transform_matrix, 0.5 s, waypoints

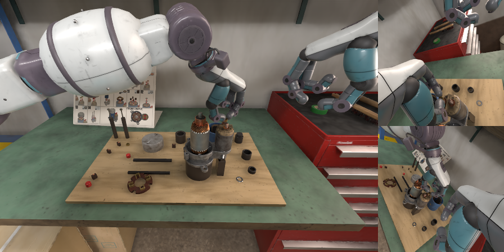R 570 -239 297, 0 0 -100, 84 54 0, 7, tips 24 39 134, 26 78 136, 9 54 93. L 680 -91 204, 1 0 -100, -61 80 -1, 0, tips 24 -43 133, 27 -71 136, 9 -56 78. Base. Camera 257 2 436, 86 2 -52, 2 -100 0
right matrix: -0.535 0.845 0.002 0.570 0.845 0.535 0.001 -0.239 0.000 0.002 -1.000 0.297; gripper: 0.007; thumb: 0.024 0.039 0.134; index: 0.026 0.078 0.136; middle: 0.009 0.054 0.093
left matrix: -0.796 -0.605 0.007 0.680 -0.605 0.796 -0.001 -0.091 -0.005 -0.005 -1.000 0.204; gripper: 0.000; thumb: 0.024 -0.043 0.133; index: 0.027 -0.071 0.136; middle: 0.009 -0.056 0.078
base: 0.000 0.000 0.000

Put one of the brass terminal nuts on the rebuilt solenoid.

left matrix: -0.855 -0.519 -0.001 0.680 -0.519 0.855 -0.003 -0.091 0.002 -0.002 -1.000 0.200; thumb: 0.025 -0.050 0.130; index: 0.028 -0.065 0.132; middle: 0.009 -0.056 0.079
